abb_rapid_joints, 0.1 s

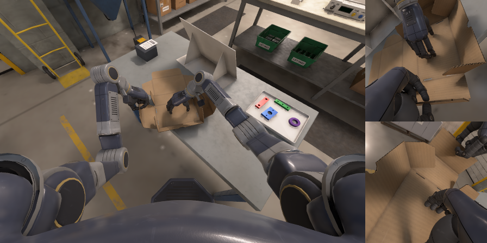R joints 3 49 -43 46 68 -76 -78, 531 20 817, 1 2 -100, -15 99 2, 82, tips 16 -3 124, 21 94 125, 4 95 125, -13 94 122, -27 93 108. L joints 14 31 -9 89 25 -107 -50, 483 210 902, -16 21 -96, -57 78 26, 0, tips 17 -34 107, 20 -50 107, 6 -45 63, -10 -43 56, -22 -42 51. Torso joints 610. Base. Head 0 60. Camera 96 0 1454, 50 0 -87, 0 -100 0
T_ROB_R: MoveAbsJ [3.0,48.9,-42.5,46.0,67.5,-76.0,-78.2], vmax, fine, tool0;
T_ROB_R: g_MoveTo 82.0;
T_ROB_R: Set_thumb [15.7,-2.7,124.2];
T_ROB_R: Set_index [21.3,93.5,125.4];
T_ROB_R: Set_middle [4.0,95.0,125.3];
T_ROB_R: Set_ring [-12.6,94.3,121.9];
T_ROB_R: Set_little [-27.4,93.2,107.7];
T_ROB_L: MoveAbsJ [14.3,31.3,-8.8,89.2,24.5,-107.3,-49.8], vmax, fine, tool0;
T_ROB_L: g_MoveTo 0.0;
T_ROB_L: Set_thumb [16.6,-34.4,106.7];
T_ROB_L: Set_index [19.7,-50.2,107.5];
T_ROB_L: Set_middle [6.5,-45.0,62.7];
T_ROB_L: Set_ring [-10.1,-43.4,55.9];
T_ROB_L: Set_little [-22.1,-41.6,51.0];
Set_torso [609.5];
Set_base [0.0,0.0,0.0];
Set_head [0.1,60.3];

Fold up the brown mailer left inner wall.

T_ROB_R: MoveAbsJ [2.3,48.5,-42.8,43.5,67.3,-75.2,-79.4], vmax, fine, tool0;
T_ROB_R: g_MoveTo 87.4;
T_ROB_R: Set_thumb [15.7,-4.7,124.3];
T_ROB_R: Set_index [20.6,93.1,125.4];
T_ROB_R: Set_middle [4.0,101.0,126.3];
T_ROB_R: Set_ring [-12.6,94.5,122.0];
T_ROB_R: Set_little [-27.8,94.5,106.9];
T_ROB_L: MoveAbsJ [14.4,31.7,-8.7,88.6,24.4,-107.2,-49.9], vmax, fine, tool0;
T_ROB_L: g_MoveTo 0.2;
T_ROB_L: Set_thumb [20.4,-43.4,99.7];
T_ROB_L: Set_index [20.8,-40.3,100.8];
T_ROB_L: Set_middle [6.5,-45.0,63.2];
T_ROB_L: Set_ring [-9.8,-42.8,55.9];
T_ROB_L: Set_little [-21.6,-41.3,50.5];
Set_torso [608.6];
Set_base [-0.1,0.1,0.0];
